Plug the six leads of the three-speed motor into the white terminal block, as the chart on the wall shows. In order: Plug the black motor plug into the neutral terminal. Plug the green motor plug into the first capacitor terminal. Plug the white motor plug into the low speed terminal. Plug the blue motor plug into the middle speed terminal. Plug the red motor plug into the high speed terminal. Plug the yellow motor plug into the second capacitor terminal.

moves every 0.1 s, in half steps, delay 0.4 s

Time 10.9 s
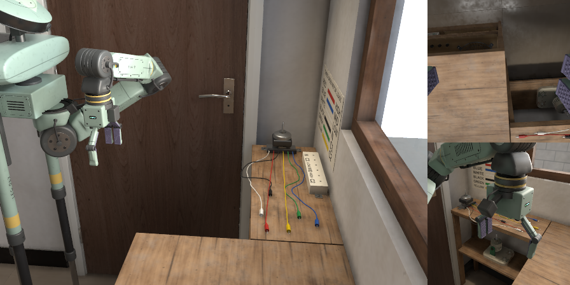C526 R427632502500600500517500598120e451602584

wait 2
R497502498498498503500
R493506496498496508500
R490512494496492514500e501506510
R484514491494488522500e498506515
R480514486493484528500e500510521
R475514483492480534500e501516522
R474512478490474541500e501520526
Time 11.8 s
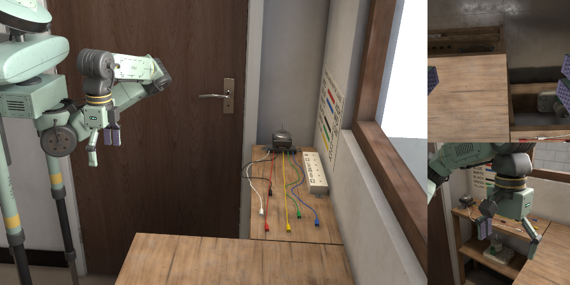C526 R426633501496600499515502599120e451603584

R474508473487470546500e501524531
R475500467486464552500e500528535
R480490463487458557500e499530541
R489480455488450565500e496530542
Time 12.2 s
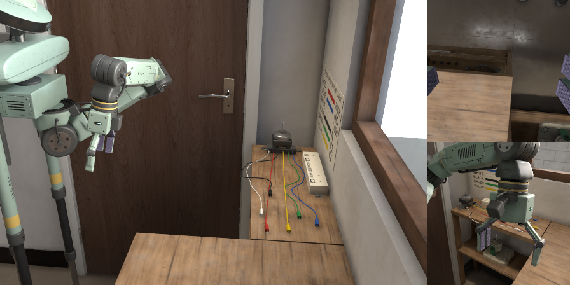C526 R422636498476597492502509600120e451605587

R506470450488444569500e494534545
R527462446487438574500e492540549
R554454443488430581500e489544554
R585450445489426586500e487544555
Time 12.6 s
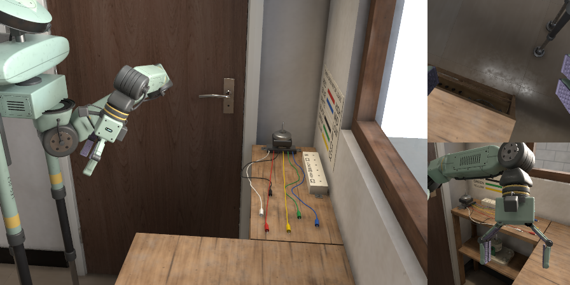C526 R417636491447581473470512595120e451610594

R618452453491420592500e481544556
R650460465493416595500e477542556
R678474484495416596500e472536556
R704490503497412605500e469530554
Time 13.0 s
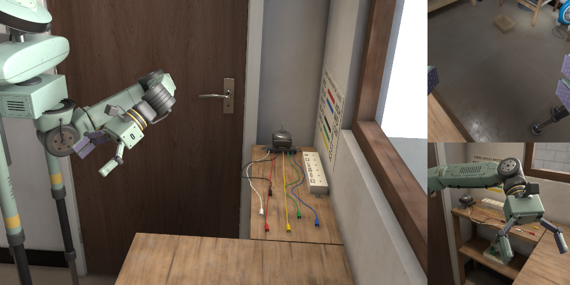C526 R424628480433544440430492571120e449617603

R714510530498412607500e465524552
R713532555499412608500e461508547
R701550576501416609500e460494541
R674566590500420607500e461484535
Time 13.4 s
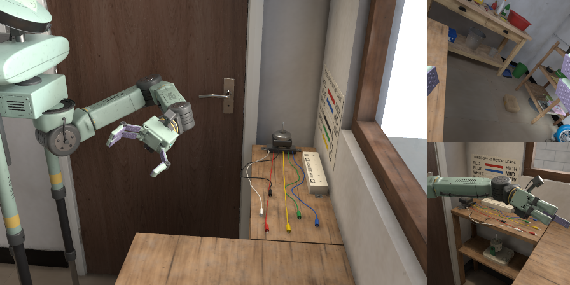C526 R456620474464504407424441527120e445624614

R645578601500422604500
R611588608502428596500
R592598621502426596500e466464515
R567600624506428589500e471466511
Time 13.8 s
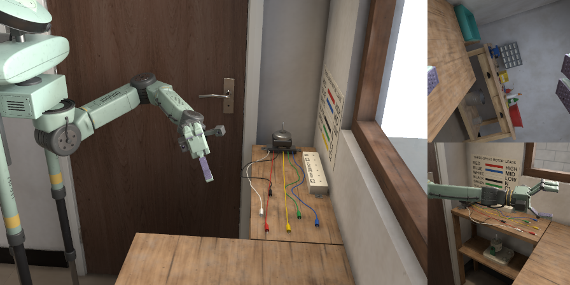C526 R498628486524498403482402497120e438625623

R543602625512430583500e479470504
R528590618518438573500e490470494
R517570602523448560500e504478486
R512550586529462549500e518484478
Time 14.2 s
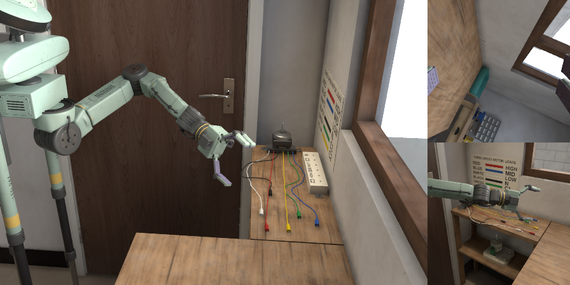C526 R519646509561529426548413506120e430618627

R509530563532478540500e528490472
R508516551535488535500e536496466
R505506535533498531500e540502463
R499498525530504529500e541506461
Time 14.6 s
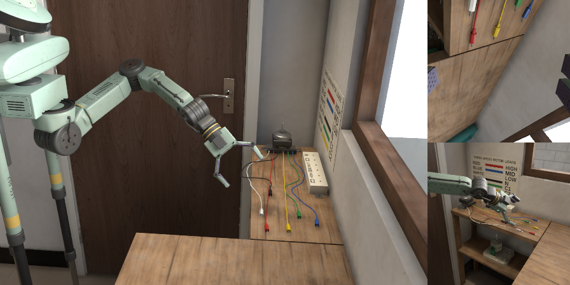C526 R525663532562566457578442524120e428614627

R495492516527510529500e542510460
R490492510525514528500e539510460
R487490506519516527500e534506462
R481490505516516528500e530506464
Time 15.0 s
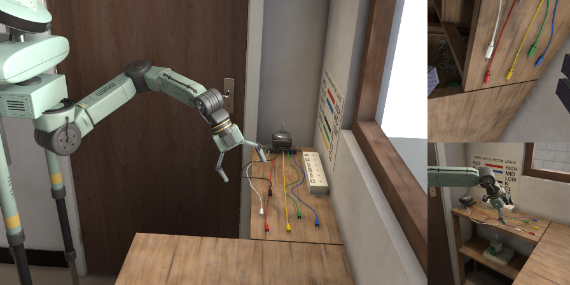C526 R526667542545586478589458519120e434614622

R479490504513516526500e525508468
R478490501510516522500e523508472
R479490500509514521500e520508474
R480490498505512519500e519506476
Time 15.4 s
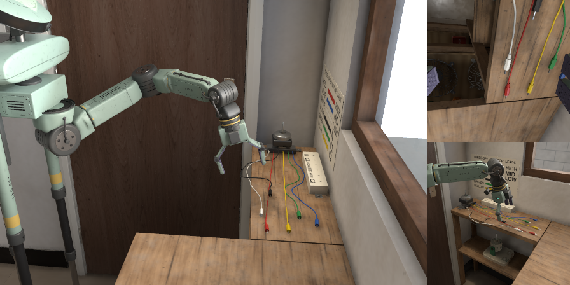C526 R523665545525596488597475504120e442616614

R485492498504510516500e514504480
R488494500503508511500e511502485
R491494499502506508500e506500490
Re503500495
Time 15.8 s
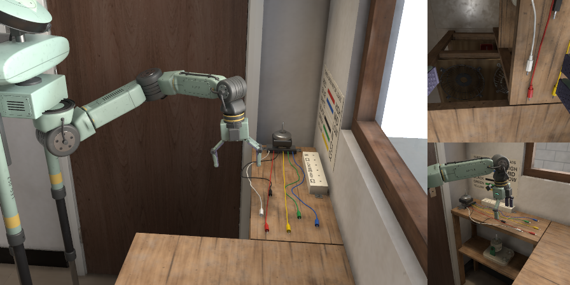C526 R519663545508599493599492493120e446617608

hold
hold
hold
B504500500
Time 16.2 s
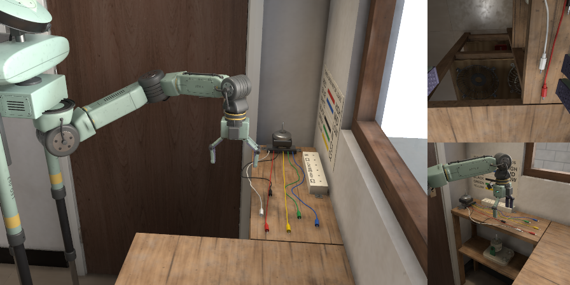C526 R516661545500600494599500487120e449618605

B515500500
R500502500 B531500500
B546500500
B556500500
B560500500
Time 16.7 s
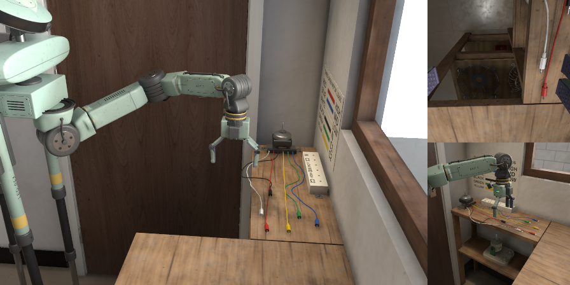C526 R517661544500600494599500487120e449618605

B556500500
B546500500
B532500500
B516500500
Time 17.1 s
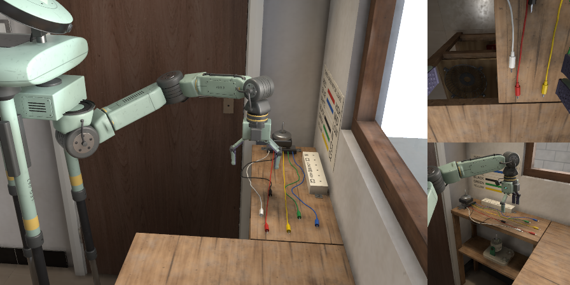C526 R536661541500600495599500487120e465618603

hold
hold
hold
hold
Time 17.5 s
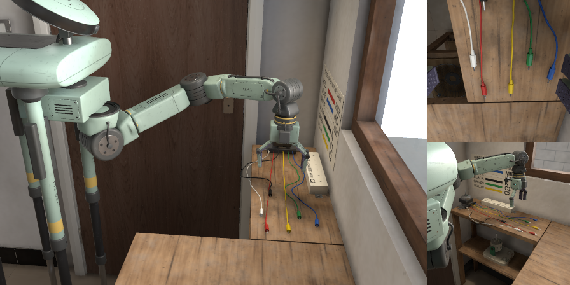C526 R554662538499600495599500487120e485618599

hold
hold
R497510517500500500460
R497522533500500500460
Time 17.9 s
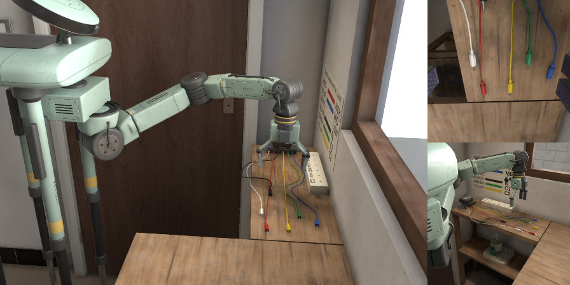C526 R553661538500600495599500487120e486618599

R496528542500500500460
R496526539500500500460
R496530539500500500460
R495530541500500500460e484510528
R496532539500500500460
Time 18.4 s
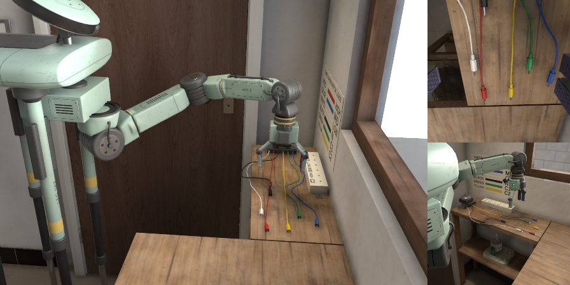C526 R553664541500600495599500487114e485619601

R495534536500500500460
R497536533502500501460
R496536530502500501460
R497540526500500500468
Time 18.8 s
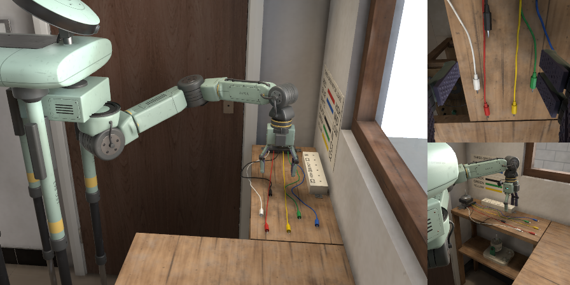C526 R552669549500600494599500487080e481622608

R498544524e489518519
R500540516
R499534509
R499520502
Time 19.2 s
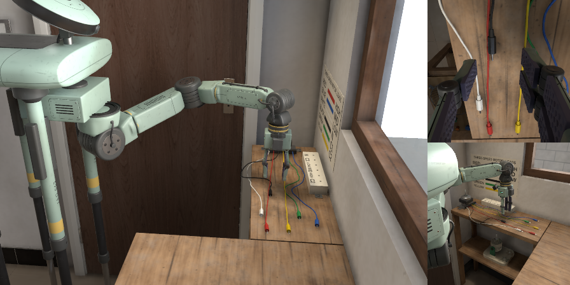C526 R551677556499600495599500487043e479626612

R499508502
hold
hold
R495508501
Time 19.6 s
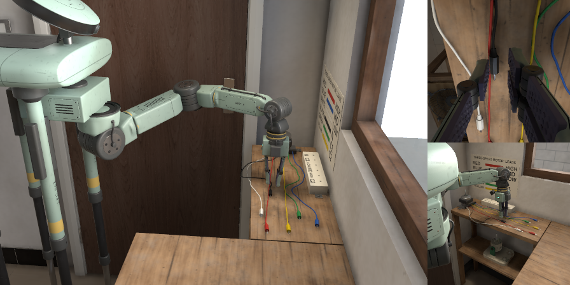C526 R551685560500600495599500487020e477630615

R490516501
R492522502
R496524500499498502500
R500524500
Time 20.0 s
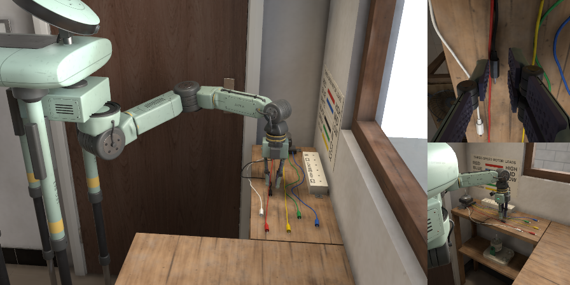C526 R551686560500600495599500487020e477630615

R501520498
R500512500
hold
hold
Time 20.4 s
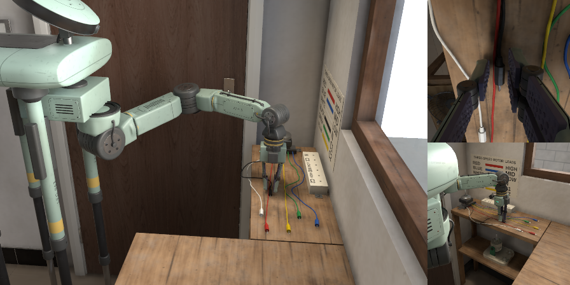C526 R549690560499600494599500488020e476633617

hold
R500500500500500500480
hold
hold
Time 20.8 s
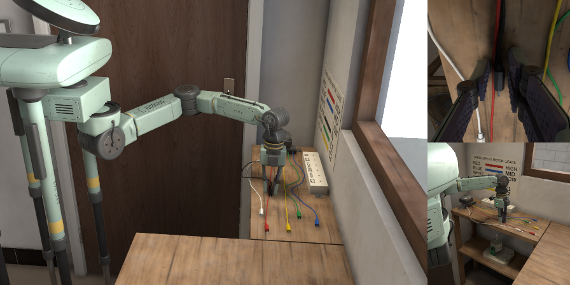C526 R549693560499600494599500488020e477634617

hold
hold
hold
hold
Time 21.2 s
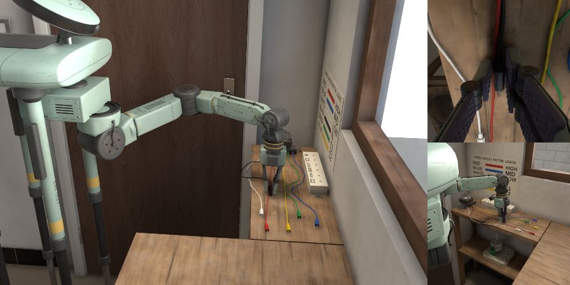C526 R549693560499600494599500488012e477634617

hold
R503486502503500499500e500480496
R506464506507500500500
R514444515518500497500
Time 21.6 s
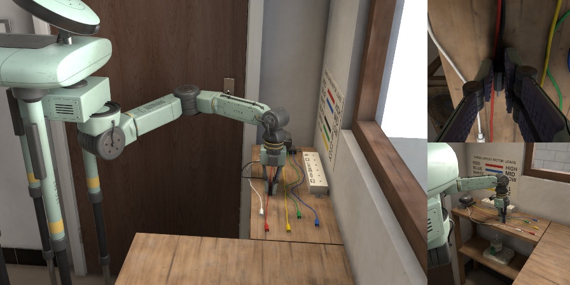C526 R549693560499600494599500488011e477634617

R524438526530498497500
R525450524528498496500
R514476513515498497500
hold
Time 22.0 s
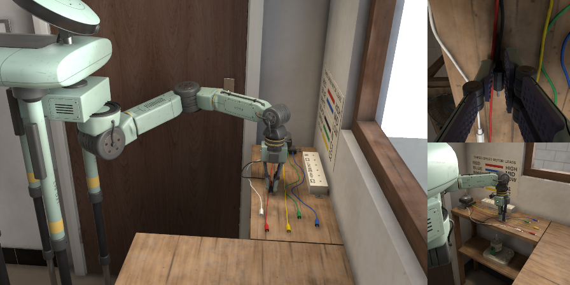C526 R550688561499600498599500488011e477631616

hold
R500500500
R507492508508500498500
R520480521525496493500
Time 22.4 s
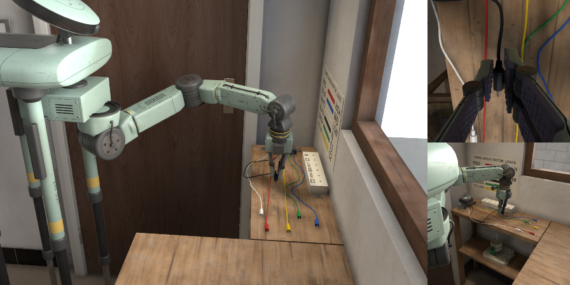C526 R554680565501599513599500489011e480623610

R529472530536494491500e513460461
R533472535539494488500e513456457
R533474535539494485500
R533476535538494483500
R533478538538496483500
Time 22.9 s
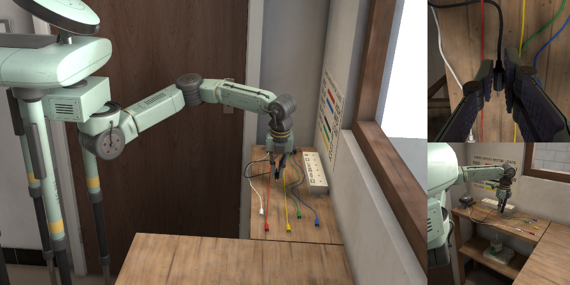C526 R555678567503598520600499490011e480621608

R535480539536498482500
R537482540535500479500
R539482544536502477500
R542484547535506479500e505490484
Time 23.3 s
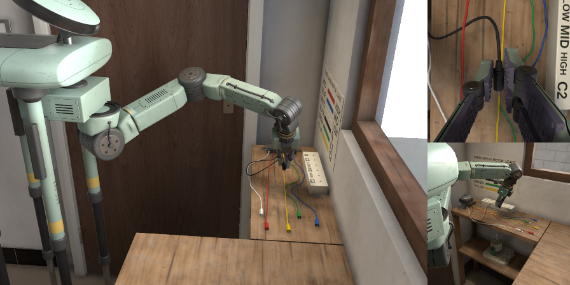C526 R562673574510589545599492494011e483614600

R544484548534510481500e501496494
R543486550533516482500e498510511
R541490549531522486500e496520523
R539494548531524490500e494526531
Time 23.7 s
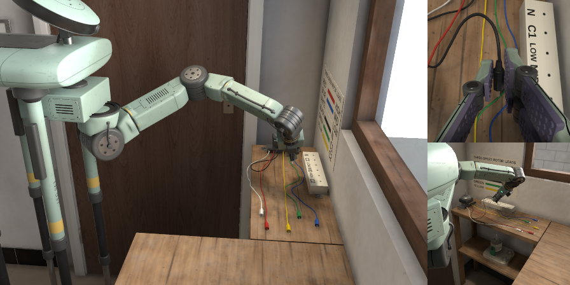C526 R569669583521572566598480491011e485612596

R537496544531526490500e492520530
R534498541532526493500e489520531
R533500538530528497500e487524534
R531502539529528498500e485518533
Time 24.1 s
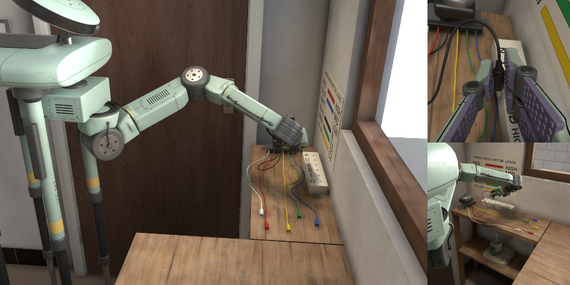C526 R578666593536552578593473476011e485613597

R529506538529528498500e483518534
R526510536531528499500e485526533
R525518533532528500500
R522522526531526499500
